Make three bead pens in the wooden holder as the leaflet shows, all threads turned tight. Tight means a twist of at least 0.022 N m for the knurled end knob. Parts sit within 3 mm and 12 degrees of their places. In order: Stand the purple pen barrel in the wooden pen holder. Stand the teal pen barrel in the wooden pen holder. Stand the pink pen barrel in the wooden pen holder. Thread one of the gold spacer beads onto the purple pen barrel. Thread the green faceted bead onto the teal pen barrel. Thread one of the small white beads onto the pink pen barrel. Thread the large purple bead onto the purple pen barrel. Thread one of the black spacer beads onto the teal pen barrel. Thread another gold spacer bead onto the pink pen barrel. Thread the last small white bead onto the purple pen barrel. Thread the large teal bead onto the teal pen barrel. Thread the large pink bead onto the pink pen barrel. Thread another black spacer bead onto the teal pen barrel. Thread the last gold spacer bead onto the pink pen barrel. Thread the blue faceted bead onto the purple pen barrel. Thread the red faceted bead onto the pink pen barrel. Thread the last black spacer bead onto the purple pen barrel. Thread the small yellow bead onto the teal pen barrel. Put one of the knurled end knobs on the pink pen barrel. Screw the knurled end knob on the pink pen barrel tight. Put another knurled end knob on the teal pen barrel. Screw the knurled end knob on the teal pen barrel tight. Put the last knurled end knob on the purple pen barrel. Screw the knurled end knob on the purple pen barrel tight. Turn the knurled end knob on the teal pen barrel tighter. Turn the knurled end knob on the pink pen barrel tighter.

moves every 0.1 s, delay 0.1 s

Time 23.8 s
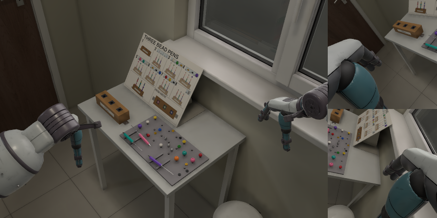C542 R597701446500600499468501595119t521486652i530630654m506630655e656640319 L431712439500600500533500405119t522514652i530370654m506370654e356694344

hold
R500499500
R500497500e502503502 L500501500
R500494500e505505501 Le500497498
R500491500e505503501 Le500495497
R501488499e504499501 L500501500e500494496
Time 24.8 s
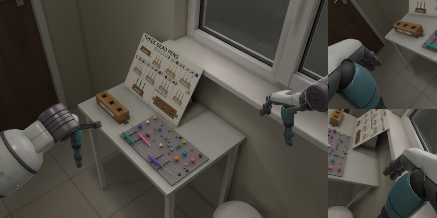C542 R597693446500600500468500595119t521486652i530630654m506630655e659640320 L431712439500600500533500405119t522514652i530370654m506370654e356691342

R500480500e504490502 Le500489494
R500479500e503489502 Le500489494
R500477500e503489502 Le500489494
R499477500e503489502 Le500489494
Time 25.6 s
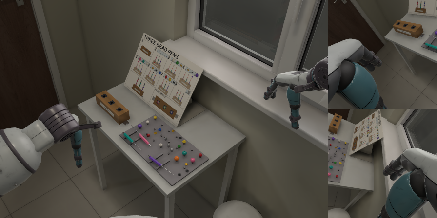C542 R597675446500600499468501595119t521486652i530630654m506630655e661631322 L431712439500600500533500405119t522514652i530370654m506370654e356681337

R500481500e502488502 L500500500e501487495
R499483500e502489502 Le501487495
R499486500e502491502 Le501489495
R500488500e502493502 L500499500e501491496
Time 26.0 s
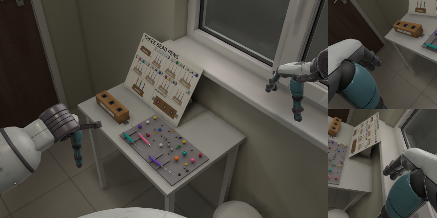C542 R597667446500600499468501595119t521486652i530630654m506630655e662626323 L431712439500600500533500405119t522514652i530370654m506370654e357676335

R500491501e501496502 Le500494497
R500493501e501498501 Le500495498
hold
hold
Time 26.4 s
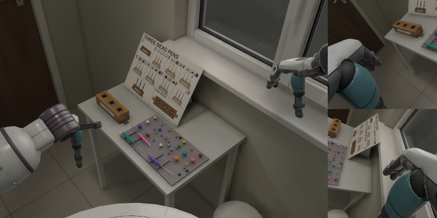C542 R597664446500600499468501595119t521486652i530630654m506630655e663624324 L431712439500600500532500405119t522514652i530370654m506370654e357673334

hold
hold
B501502498
B502504496
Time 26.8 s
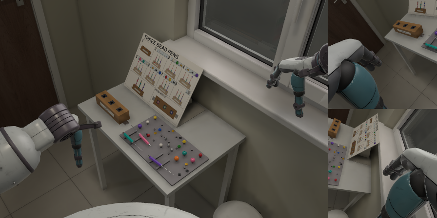C542 R597664446500600499468501595119t521486652i530630654m506630655e663624324 L431712439500600500532500405119t522514652i530370654m506370654e357673334

B504507493
B505509491
B506512488
B508514486
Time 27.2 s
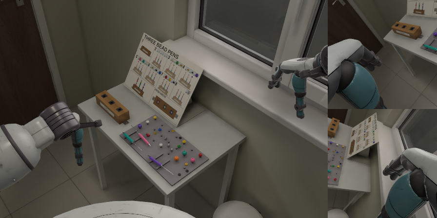C542 R597664445500600499470501596119t521486652i530630654m506630655e661624322 L431712441500600500531500405119t522514652i530370654m506370654e356673337

B510516483
B511519481
B512521478
L499500500 B513524476
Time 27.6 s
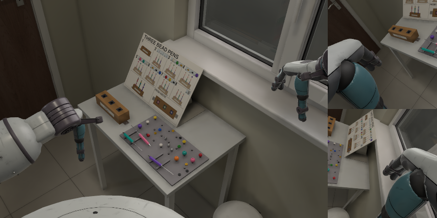C542 R599664442500600499475500597119t521486652i530630654m506630655e657624316 L433712447500600500526500403119t522514652i530370654m506370654e352673345

B514525474
B515527472
B517529470
B518532468
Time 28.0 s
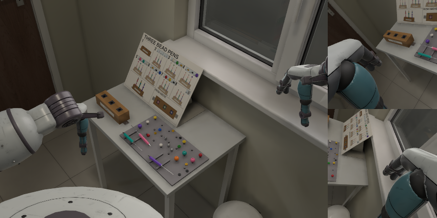C542 R600664436500600500483500598119t521486652i530630654m506630655e649624307 L435711454500600500518500402119t522514652i530370654m506370654e347673359

B519533466
B520534465
B521536463
B522537462
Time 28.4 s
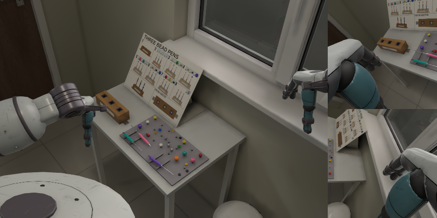C542 R602664430500600500492500600119t521486652i530630654m506630655e638624297 L439711463500600500509500400119t522514652i530370654m506370654e343673377

B523538460
B523539460
B524540459
B524541458
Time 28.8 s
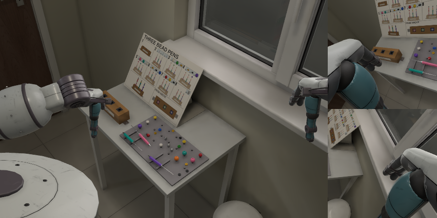C542 R603664422500600500503500600119t521486652i530630654m506630655e624624286 L444712474500600500498500400119t522514652i530370654m506370654e339673398

B524541457
B524542457
B525542457
B525542456
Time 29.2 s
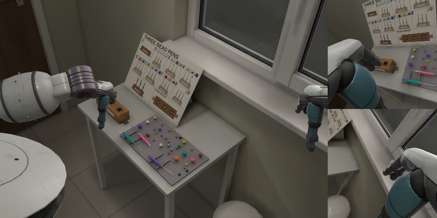C542 R603664414500600500516500599119t521486652i530630654m506630655e607624276 L452711484500600500485500401119t522514652i530370654m506370654e338673422

B525542456
B525542457
B525542457
B524541458
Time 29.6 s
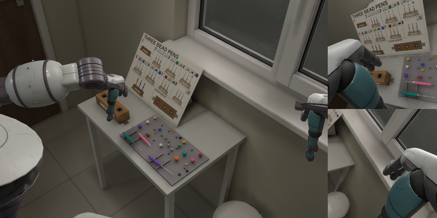C542 R601664406500600500528500596119t521486652i530630654m506630655e589624268 L461712494500600500473500404119t522514652i530370654m506370654e340673446

B524540458
B523540459
B523539460
B522538461
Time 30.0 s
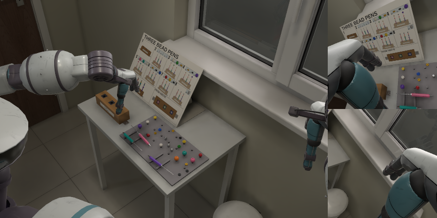C542 R600664398500600500539500592119t521486652i530630654m506630655e571624263 L470712502500600500462500407119t522514652i530370654m506370654e345673469

B522536463
B520535464
B519533466
B518532467
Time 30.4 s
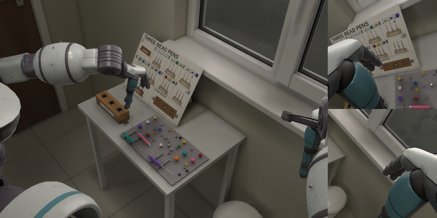C542 R597664391500600500548501588119t521486652i530630654m506630655e554624260 L479712509500600500453500412119t522514652i530370654m506370654e351673489

B518530469
B517529471
B515526473
B514524475
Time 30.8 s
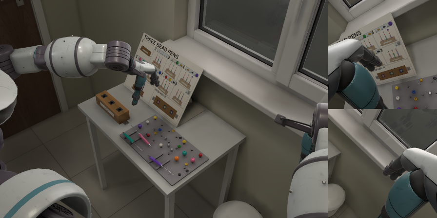C542 R594664386500600500556500583119t521486652i530630654m506630655e540624259 L487712513500600500445500416119t522514652i530370654m506370654e358673505

B513522477
B511520480
B509518482
B508515484
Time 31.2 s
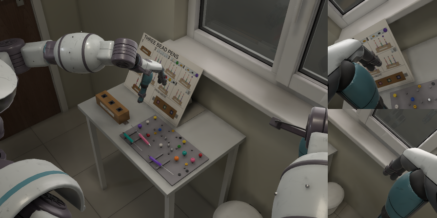C542 R592664382500600500561501579119t521486652i530630654m506630655e529624258 L494712516500600500440500420119t522514652i530370654m506370654e365673516

B507513487
B506510490
B505508492
B503505494
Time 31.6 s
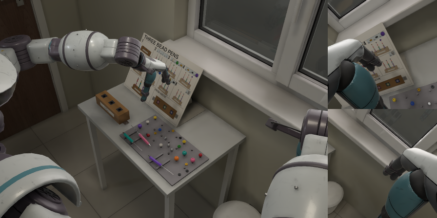C542 R591664380500600500564501577119t521486652i530630654m506630655e523624259 L497712517500600500437500422119t522514652i530370654m506370654e368673523

B501503497
hold
hold
hold
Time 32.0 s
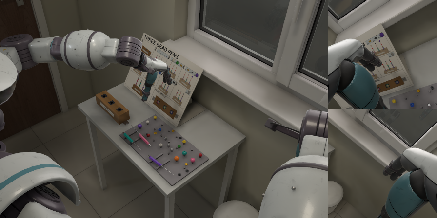C542 R591664379500600500564501577119t521486652i530630654m506630655e521624259 L498712517500600500437500423119t522514652i530370654m506370654e370673525

hold
hold
hold
hold
hold
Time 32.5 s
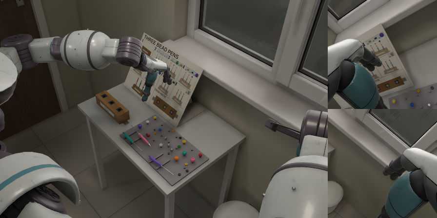C542 R591664379500600500564501577119t521486652i530630654m506630655e521624259 L498712517500600500437500423119t522514652i530370654m506370654e370673525

Li498500500m500512500
Li496500500m500541491
Li493500499m501566465
Li494500499m502559445
Li497500500m500533454
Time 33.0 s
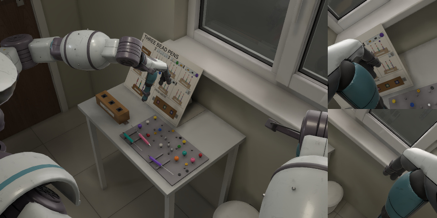C542 R591664379500600500564501577119t521486652i530630654m506630655e521624259 L498712517500600500437500423102t522514652i526371653m508412644e370673525

Li497498499m500511477
Li498500500m501503492
Lm501501493
hold
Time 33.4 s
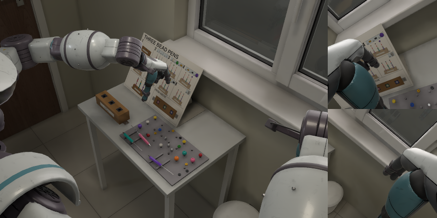C542 R591664379500600500564501577119t521486652i530630654m506630655e521624259 L498712517500600500437500423086t522514652i523370653m508445599e370673525

L500502498t500498501i500502501
L500509490502500502500t500494502i500505502
L501518481505500504500t500491502i500508502
L502527470507500506500t500489501i500510501
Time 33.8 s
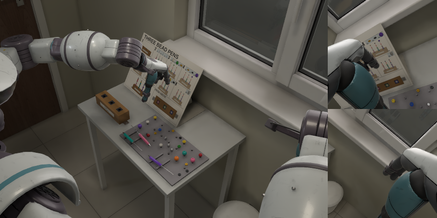C542 R591664379500600500564501577119t521486652i530630654m506630655e521624259 L498712517500600500437500423084t522513652i521372653m509445593e370673524

L503533463509500508500t500489500i500510500
L502537460509500509500t500491499i500507499e533510492
L502538460510500509500t500491499i500507499e537510490
L502537460510500509500t500491500i500508500e539512487
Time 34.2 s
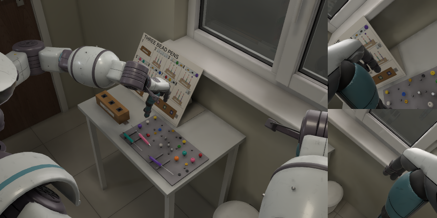C542 R591664379500600499564501577119t521486652i530630654m506630655e521624259 L498725503490599512437502423062t522498654i522386655m509445593e381678522

L502537459509500509500t500490500i500510500e541515484
L502537460509500509500t500489500i500511500e541516482
L502538460509500509500t500490500i500511500e542518479
L502537460510500508500t499490500i500511500e542518476
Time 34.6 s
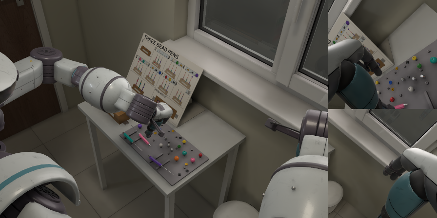C542 R591664379500600499564501577119t521486652i530630654m506630655e521624259 L498738489480595523436505423047t522488653i522396655m509445593e396684516

L502535463509500508500t500491500i501511500e539518476
L501528471507500506500t500491500i501511500e531515479
L501519480505500505500t500491500i501511500
L500508491t500491500i501505500
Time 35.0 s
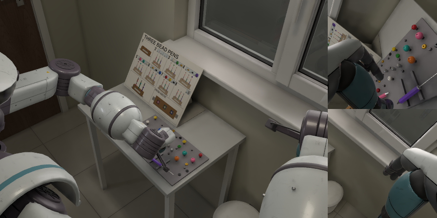C542 R591664379500600499564501577119t521486652i530630654m506630655e521624259 L498754473468588535436508424026t522475653i522411655m509446593e411691507

L500503497t500492500i500505500
Lt500498499i500504499
Lt500501500i500501500
Lt500499500i500501500
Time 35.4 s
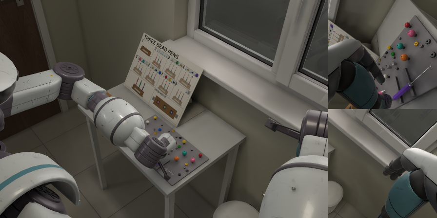C542 R591664379500600499564501577119t521486652i530630654m506630655e521624259 L498756470467586538435508424014t522466653i523419655m509446593e414692504

Lt500498500i500502500
Lt500500501i500499500
Lt500498500i500501500
Lt500496499i500503499
Lt500498499i500499500
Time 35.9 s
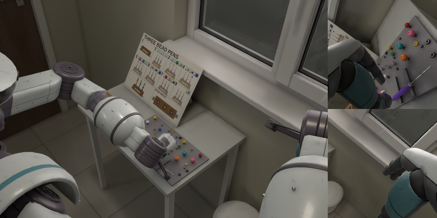C542 R591664379500600500564501577119t521486652i530630654m506630655e521624259 L498756470467587537435508424014t521466654i523419655m509446593e414692504

Lt500499500i500499500
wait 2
L500509500500499500500
L501519500500498500500
L501526499500498500500
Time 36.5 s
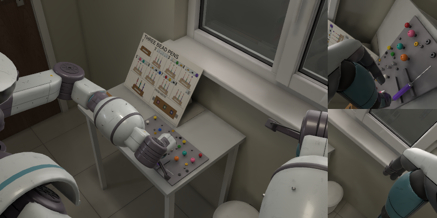C542 R591664379500600500564501577119t521486652i530630654m506630655e521624259 L498757470467587537436508424011t522464653i523420655m509446593e414693504

L501525499e501511494
L500522500e500508496
L500517500e500507497
L499511500e499506498
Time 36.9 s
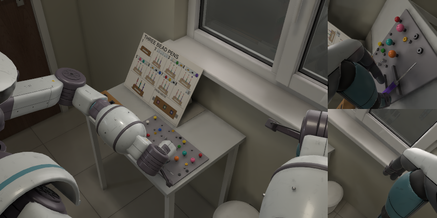C542 R591664379500600500564501577119t521486652i530630654m506630655e521624259 L499767470466586537437508423011t522464653i523420655m509446593e414698502

L500504500e499502499
Le500499500
L500500500t500498500
Lt500495500i500503500
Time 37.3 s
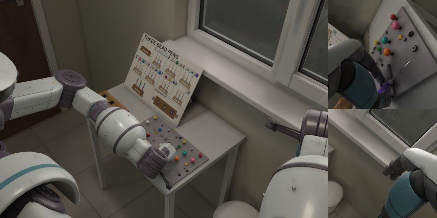C542 R591664379500600500564501577119t521486652i530630654m506630655e521624259 L499770470466586537437508423011t522464653i523420655m509446593e414699501

hold
Lt499495500i500504500
Lt500499500i501504500
Lt500501500
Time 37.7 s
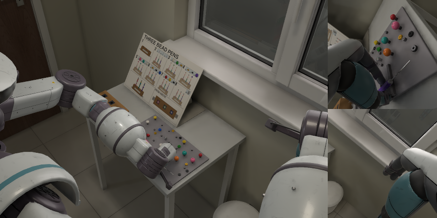C542 R591664379500600500564501577119t521486652i530630654m506630655e521624259 L499770470466587537437508423006t522460653i523422655m509446593e414699501

Li500504501
Li500504500
Li500505500
Li501506500
